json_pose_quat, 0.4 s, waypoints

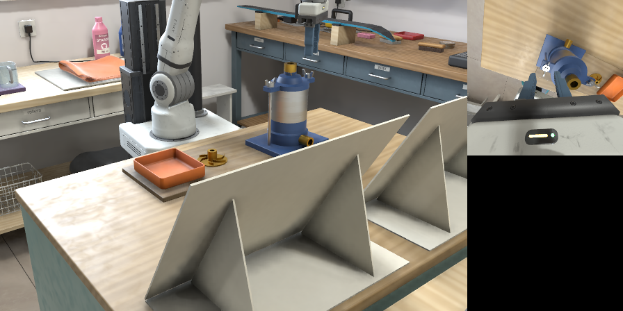R 502 199 260, 0 0 -100, 56 -83 0, 34. Camera 1540 -668 532, -79 48 -39, 52 85 0
{"arm": {"position": [0.502, 0.199, 0.260], "rotation": [0.001, 0.956, 0.293, -0.002], "gripper": 0.034}}

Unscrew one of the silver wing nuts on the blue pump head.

{"arm": {"position": [0.500, 0.195, 0.202], "rotation": [0.003, 0.955, 0.297, -0.004]}}
